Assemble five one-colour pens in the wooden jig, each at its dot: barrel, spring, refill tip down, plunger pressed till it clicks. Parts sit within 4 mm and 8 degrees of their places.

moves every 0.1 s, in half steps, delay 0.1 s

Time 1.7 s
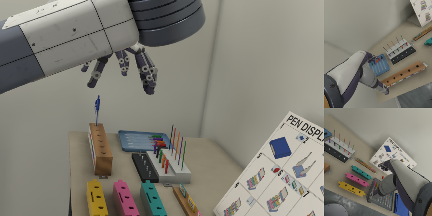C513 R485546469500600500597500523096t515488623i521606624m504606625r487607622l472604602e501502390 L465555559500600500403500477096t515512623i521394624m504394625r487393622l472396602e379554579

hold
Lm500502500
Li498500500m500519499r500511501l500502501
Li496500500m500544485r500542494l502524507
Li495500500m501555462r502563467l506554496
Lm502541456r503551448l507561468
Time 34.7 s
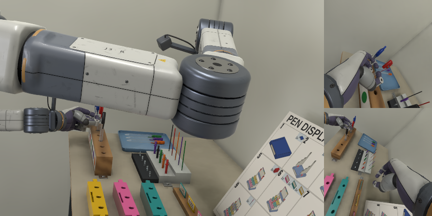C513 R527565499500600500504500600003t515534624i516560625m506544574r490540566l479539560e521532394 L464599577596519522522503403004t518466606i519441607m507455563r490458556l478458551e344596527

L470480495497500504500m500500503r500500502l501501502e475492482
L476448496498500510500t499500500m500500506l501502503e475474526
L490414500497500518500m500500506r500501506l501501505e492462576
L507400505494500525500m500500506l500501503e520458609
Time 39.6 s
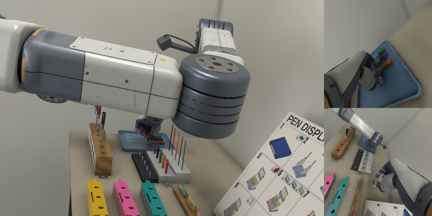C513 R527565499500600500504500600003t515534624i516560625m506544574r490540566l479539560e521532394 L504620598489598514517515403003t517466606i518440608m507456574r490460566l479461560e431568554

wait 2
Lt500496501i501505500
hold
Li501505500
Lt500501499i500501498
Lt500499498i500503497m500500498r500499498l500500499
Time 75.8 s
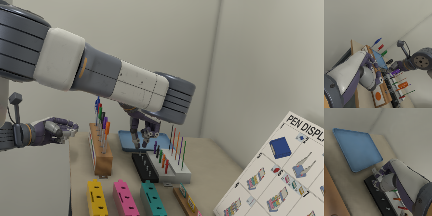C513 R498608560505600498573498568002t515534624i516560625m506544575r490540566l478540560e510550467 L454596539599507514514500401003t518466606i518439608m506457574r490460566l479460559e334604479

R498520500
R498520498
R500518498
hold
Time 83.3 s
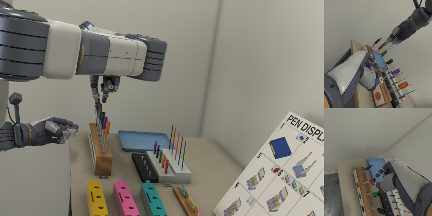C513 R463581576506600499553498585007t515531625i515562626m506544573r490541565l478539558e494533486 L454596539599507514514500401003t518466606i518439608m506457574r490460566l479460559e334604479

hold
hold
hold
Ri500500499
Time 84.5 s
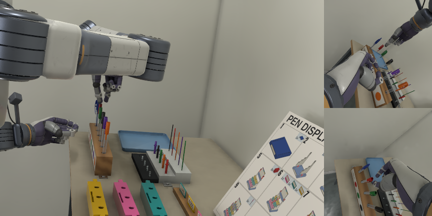C513 R465580574506600499555498584003t515534624i515561625m506544574r490541566l479539559e496533485 L454596539599507514514500401003t518466606i518439608m506457574r490460566l479460559e334604479

R577534440500516500500l500500501e562514445
R581538436500518500500l500500501e560516441
R581538436500518500500e557516438
R581538438500518500500e551516439
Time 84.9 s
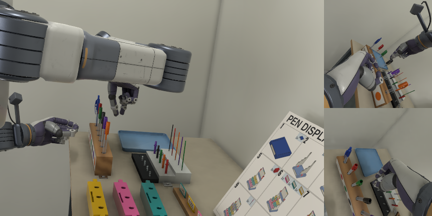C513 R481586562506600498564498577002t515534625i516559626m506544575r491540566l479539560e507535475 L454596538599507514514500401003t518466606i518439608m506457574r490460566l479460559e334604479

R579546442498516500500
R571556451498514500500
R554570468500510502500
R539580484500506500500
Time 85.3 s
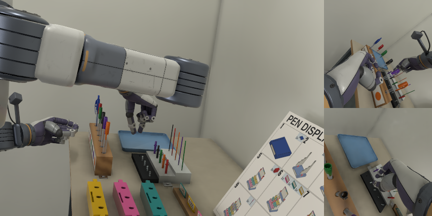C513 R496596551505600497572498570002t515534625i516559626m506544575r491540566l479539560e516540463 L454596538599507514514500401003t518466606i518439608m506457574r490460566l479460559e334604479

R523578496
R514568502e492528499
R508550503e494518501
R504534501
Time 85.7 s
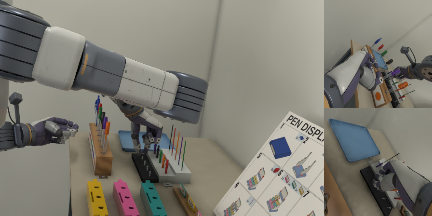C513 R500611550505600497573498568002t515534625i516559626m506544575r491540566l479539560e516547460 L454596539599507514514500401003t518466606i518439608m506457574r490460566l479460559e334604479

R500516500
hold
hold
hold
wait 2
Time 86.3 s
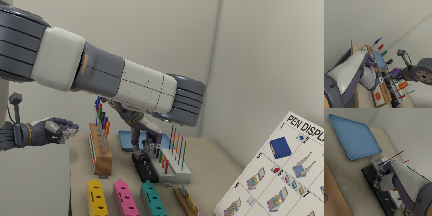C513 R500614550505600497573498568002t515535625i516559626m506544575r491540566l479539560e516549460 L454596538599507514514500401003t518466606i518439608m506457574r490460566l479460559e334604479

hold
hold
R502500498
Rt501499500
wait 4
Rt500503499i501497499m500500499l500500499
Ri501496499m500500498r500501499l500500498
Rm500500497r499501498
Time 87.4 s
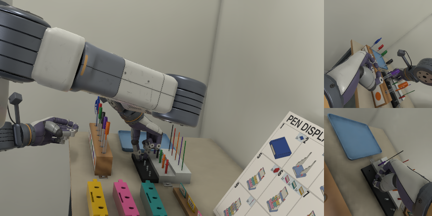C513 R501614550505600497573498568000t515535624i516558625m506544574r491540566l479539559e516549460 L454596539599507514514500401003t518466606i518439608m506457574r490460566l479460559e334604479

Ri500499500l500501498
Rt500499500m500500501r500500501l500500501
Rt499500500m500500501r500500501l501500500
Rm500500499r500500499
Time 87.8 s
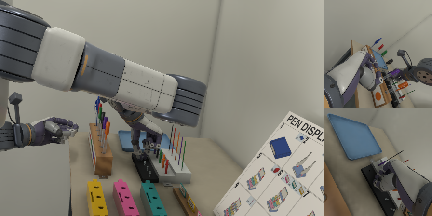C513 R501614550505600497573498568000t515537624i516556625m507544573r490541565l478539558e516549460 L454596539599507514514500401003t518466606i518439608m506457574r490460566l479460559e334604479

Rt500501500
Rl500500499
Rt501500500m500500502r500500502l500500502
Ri500499500m500500501r500500501l500500501
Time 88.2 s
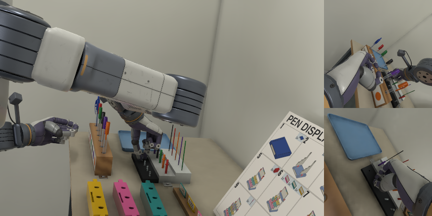C513 R501614550505600497573498568000t515537624i516556625m507544571r490541564l479539558e516549460 L454596539599507514514500401003t518466606i518439608m506457574r490460566l479460559e334604479

Rl500501500
R500496500m500500498r500500498l500500498
R500484500t500501500
R498468502t500499500i500501500m500500502r500500502l500499502
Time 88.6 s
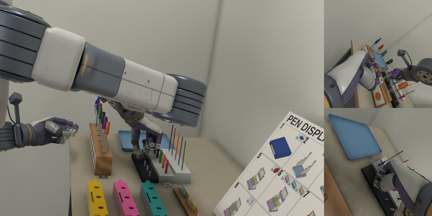C513 R501613550505600497573498568000t516537624i516555625m507544572r490541564l478539558e516549460 L454596539599507514514500401003t518466606i518439608m506457574r490460566l479460559e334604479

R491446505t500501500i500499500m500499502r500500501l501500501
R482426509m500499500
R471408515m500500498r500500498l500501499e499452520
R460402520500498500500t499499501i499501501m500500501r500500501l500500501e493446527
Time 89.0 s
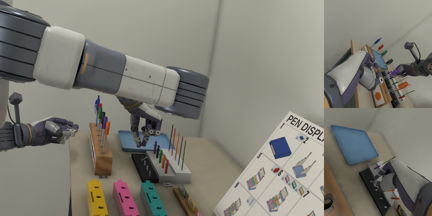C513 R498602551505600498573498568000t516537624i516555625m507543572r490540565l479539558e516545461 L454596538599507514514500401003t518466606i518439608m506457574r490460566l479460559e334604479

R461426518500496500500t499500500i500499500r500500501
R476466508i500501500r500500502
Rt500501500
R502500500
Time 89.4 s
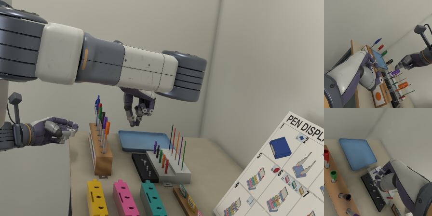C513 R492589554505600498572498570000t515537624i516555625m507543574r490540566l479539559e515537465 L454596539599507514514500401003t518466606i518439608m506457574r490460566l479460559e334604479

R502502498t500497500i499504500
R506512491t500497500
R513526480
R523540471500502500500i500501500
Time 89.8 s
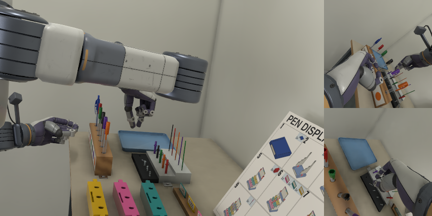C513 R493591553505600498572498570001t515535624i516558625m507543574r490540566l479539559e515538465 L454596539599507514514500401003t518466606i518439608m506457574r490460566l479460559e334604479

R528546466
R530550464
R528548466
R528548466500502500500
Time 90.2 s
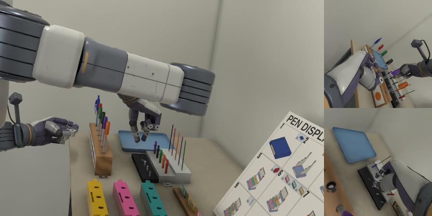C513 R499600546505600498572498569001t515535624i516558625m507543574r490540566l479539559e519542458 L454596539599507514514500401003t518466606i518439608m506457574r490460566l479460559e334604479

R523546469e513514468
R518544479
R510538489
R503532496
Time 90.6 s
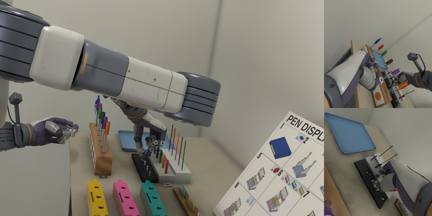C513 R503609541505600498573498568001t515535624i516558625m507543574r490540566l479539559e521546452 L454596538599507514514500401003t518466606i518439608m506457574r490460566l479460559e334604479

R500526498
R500516500
hold
hold
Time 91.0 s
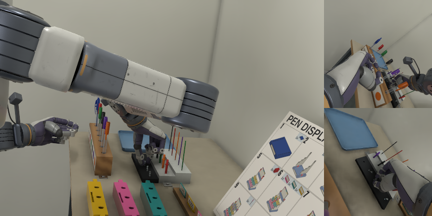C513 R503613540505600498573498568001t515535624i516558625m507543574r490540566l479539559e521549451 L454596539599507514514500401003t518466606i518439608m506457574r490460566l479460559e334604479

R498500500
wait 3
R502500498
hold
R500500500
R498500502
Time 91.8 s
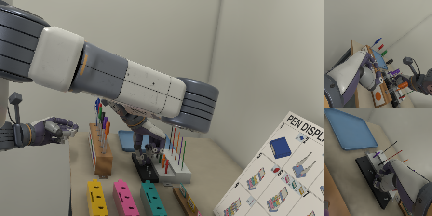C513 R503613540505600498573498568001t515535624i516558625m507543574r490540566l479539559e521549451 L454596539599507514514500401003t518466606i518439608m506457574r490460566l479460559e334604479

hold
R500500502
hold
hold
hold
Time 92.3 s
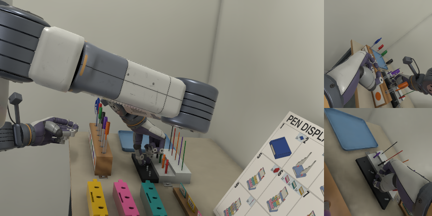C513 R503613541505600498573498568001t515535624i516558625m507543574r490540566l479539559e520549452 L454596539599507514514500401003t518466606i518439608m506457574r490460566l479460559e334604479

Rt500502500i500498500
Rm500500499r500500498l500500499
Rm499500500r500500499l501500500
Rt500502500i500498500m500500499r500500499l500500499
Rm500500501r500500501l500500501
Ri500498500m500500499r500500499l500500499
Rt500502499i500498499m500500501r500500501l501500500
Ri500497499m500500499r500500499l500500499
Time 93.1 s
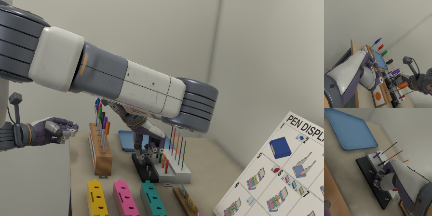C513 R503613541505600498573498568000t515537624i516556626m506543574r490540565l478539559e520549452 L454596539599507514514500401003t518466606i518439608m506457574r490460566l479460559e334604479

Rm500500498r500500499l500500499
Rr500500498
Rt500502500
R500498500m500500499l501500499
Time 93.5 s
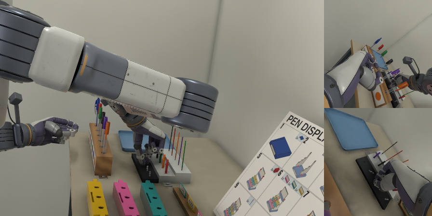C513 R503613541505600498573498568000t515538624i516555625m506543572r490540564l478539558e520549452 L454596539599507514514500401003t518466606i518439608m506457574r490460566l479460559e334604479

R500488500i500499500
R500474500
R493454503
R487434506t500501500e505466509
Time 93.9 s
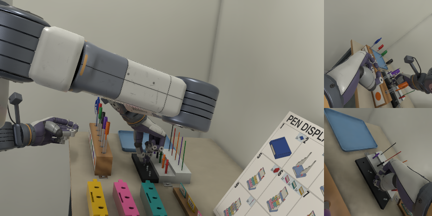C513 R503611541505600498573498568000t515538624i516555626m506543571r490540563l479539557e521548451 L454596539599507514514500401003t518466606i518439608m506457574r490460566l479460559e334604479

R476414510e503454517
R467402513m500500501e498450526
R450406518l500500501e488456538
R436414522t500501500i500499500r500500501e478462549
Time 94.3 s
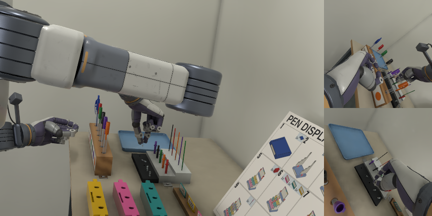C513 R499595542505600498573498568000t515538624i516555626m506543571r490540563l479539557e521540454 L454597539599507514514500401003t518466606i518439608m506457574r490460566l479460559e334604479

R419430525m500500501e468470558
R411442526e461470563
R409456525
R415468526
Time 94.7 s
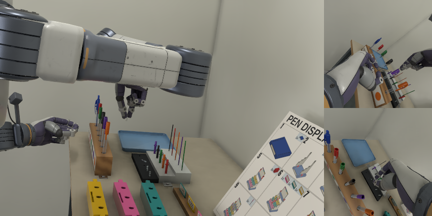C513 R484580547505600498573498568000t515538625i516555626m506543572r490540564l479539558e516533465 L454596539599507514514500401003t518466606i518439608m506457574r490460566l479460559e334604479

R432488521
R455502515r500500501
R479506507500500502500l500500501
R494504501
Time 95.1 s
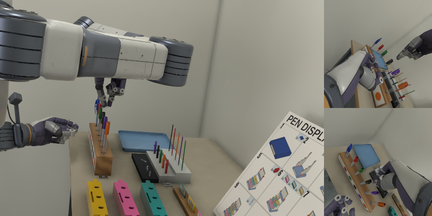C513 R469577551505600498573498568000t515538625i516555626m506543572r490540564l479539558e507532475 L454596539599507514514500401003t518466606i518439608m506457574r490460566l479460559e334604479

hold
Rm500500501
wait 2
R500502502
R500506502
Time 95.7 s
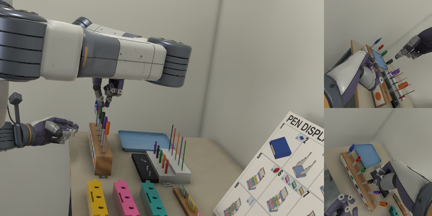C513 R469577551505600498573498568000t515538625i516555626m506543573r490540565l479539559e507533475 L454596539599507514514500401003t518466606i518439608m506457574r490460566l479460559e334604479

R500514502
R500518500
hold
hold
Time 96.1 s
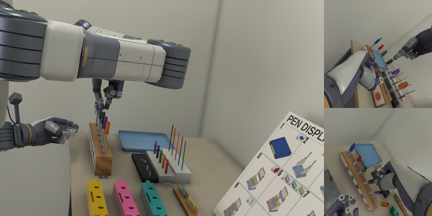C513 R469580551505600497573498568000t515538625i516555626m506543573r490540565l479539559e507534476 L454596539599507514514500401003t518466606i518439608m506457574r490460566l479460559e334604479

R500500500
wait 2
Rt500500499i500499500
Rt500499500i500499500
Rt500498500i500502500
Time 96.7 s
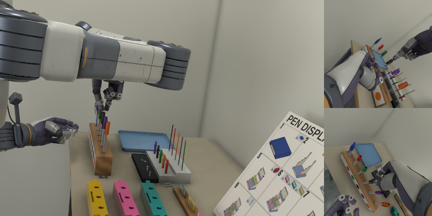C513 R469580551505600498573498568000t515538624i516555626m506543573r490540565l479539559e507534475 L454596539599507514514500401003t518466606i518439608m506457574r490460566l479460559e334604479

Rt500496501i499505500
Rt500493500i499508500
Rt500495500
Rm500500501r500500501
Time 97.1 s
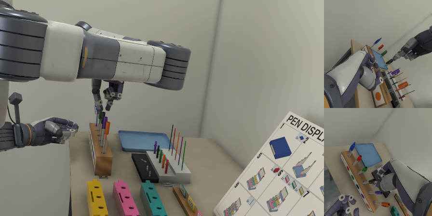C513 R469580551505600498573498568005t515532625i515561626m506543573r490540565l479539559e507534475 L454596539599507514514500401003t518466606i518439608m506457574r490460566l479460559e334604479

Rl500500501
hold
hold
hold
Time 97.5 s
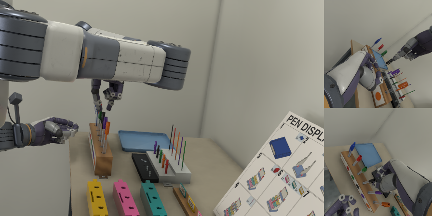C513 R469580551505600498573498568007t515531625i515563626m506543574r490540566l478539560e507534475 L454596539599507514514500401003t518466606i518439608m506457574r490460566l479460559e334604479

hold
R509494493t500503499i500495499m500500499
R523490486i501495499m500500498r500500498l501500498
R545502471i500497499m500500499r499500500l501500500e534496463
R565522460t500502500i500499500m500500499r500500499l500500499e548506443
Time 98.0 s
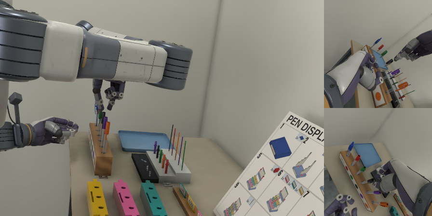C513 R470579550505600498573498568004t515533624i516559625m506543574r490540566l479539559e508534474 L454596539599507514514500401003t518466606i518439608m506457574r490460566l479460559e334604479

R579536450m500500499r500500499l500500499e555514428
R584540447m500500498r500501498e554514422
R584540447t500498500m500500502r500500501l500500501
R580542448t500500501i500501500m500500502
